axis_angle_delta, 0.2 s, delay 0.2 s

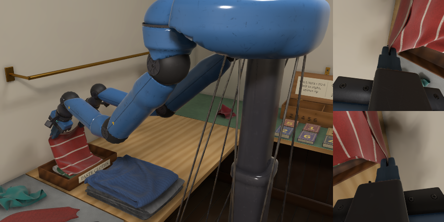R 756 -81 192, 56 0 -83, 83 0 56, 3. L 757 82 192, 56 0 -83, -83 0 -56, 3. Base. Camera -349 909 769, 50 -80 -33, -84 -54 2

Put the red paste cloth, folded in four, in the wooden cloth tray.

right position: 1.2 -0.1 -1.2; rotation: 0.03 -0.71 0.70 0.2; gripper: 0.0
left position: 1.1 0.0 -1.2; rotation: -0.26 -0.95 0.16 0.1; gripper: 0.0
base: 0.0 0.0 0.0
